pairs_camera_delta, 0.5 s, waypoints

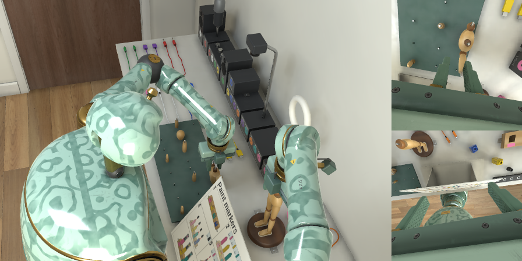R 193 172 1045, -4 69 72, 34 69 -64, 110. L 61 120 1524, -6 62 78, 96 -17 20, 26. Base. Camera 1322, 4 -69 -72

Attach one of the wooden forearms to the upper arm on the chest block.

R: position x=+0 y=+0 z=+0 rotation rx=+0.0 ry=+0.0 rz=+0.0 | L: position x=-65 y=-8 z=+68 rotation rx=-18.7 ry=+3.1 rz=-3.9 | base forward=+0 left=+0 turn_left=+0.0
